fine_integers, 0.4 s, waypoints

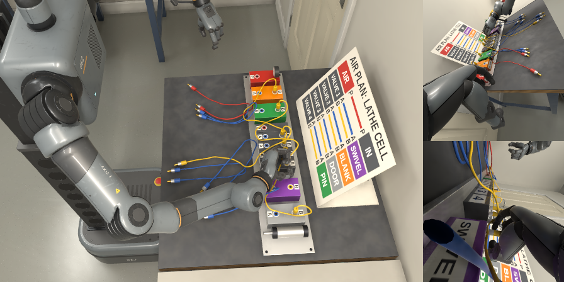R 674 -151 66, 87 22 -45, -10 96 26, 13, tips 17 26 108, 26 67 109, 6 44 75, -13 40 67. L 439 354 125, 1 1 -100, -57 82 0, 39, tips 17 -8 116, 27 -84 117, 6 -44 75, -13 -40 66. Base. Camera 452 -737 1137, -2 54 -84, 100 -4 -5
67356,-15056,6618,539,20486,3374,1281,1722,2607,10762,2580,6723,10935,560,4352,7498,-1309,4015,6698,43922,35425,12492,-9299,29896,128,3936,1695,-823,11574,2717,-8406,11712,560,-4412,7485,-1313,-4039,6628,0,0,0

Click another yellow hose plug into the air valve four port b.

67567,-14282,7554,473,20286,3352,565,1722,3007,10762,2549,6482,10907,560,4356,7515,-1313,4015,6710,43974,35434,12453,-9301,29902,128,3991,1718,-784,11575,2743,-8482,11698,560,-4420,7484,-1349,-4035,6638,-4,0,7
